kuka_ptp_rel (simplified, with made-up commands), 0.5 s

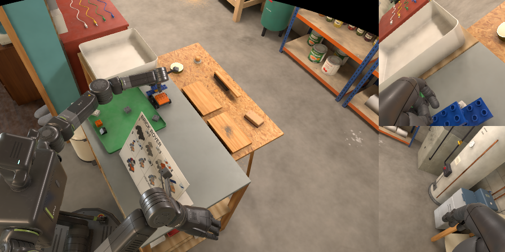R joints 128 21 -81 51 -97 94 -150, 604 -172 446, 0 0 -100, 100 0 0, 96, tips 15 -12 123, 21 106 124, 4 106 125, -13 107 122, -28 104 102. L joints 90 64 -83 44 50 -96 101, 441 728 78, 4 1 -100, 53 -85 1, 27, tips 16 -17 107, 16 -76 108, 6 -43 72, -10 -40 63, -22 -40 56. Torso joints 248. Base. Camera 531 -422 1298, 6 58 -81, 100 -3 6

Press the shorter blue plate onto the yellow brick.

L: PTP_REL {A1 4.35, A2 -2.20, A3 0.26, A4 -3.48, A5 -2.74, A6 -4.01, A7 -4.79}
L: GRIP(27.4)
L: SET_middle({middle_x 0.0, middle_y -0.3, middle_z 1.4})
L: SET_ring({ring_x 0.2, ring_y -0.4, ring_z 2.5})
L: SET_little({little_x 0.6, little_y -0.1, little_z 1.6})
